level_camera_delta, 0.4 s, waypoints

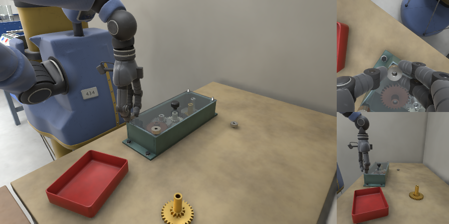R -122 358 643, 0 100 0, 18 0 98, 17, tips 0 -20 176, 15 19 178, -15 19 178. Base. Camera 1283, 0 48 88, 100 0 0

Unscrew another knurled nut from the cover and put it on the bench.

R502499500500408500485t500510497i500492497m500492497 B500500500
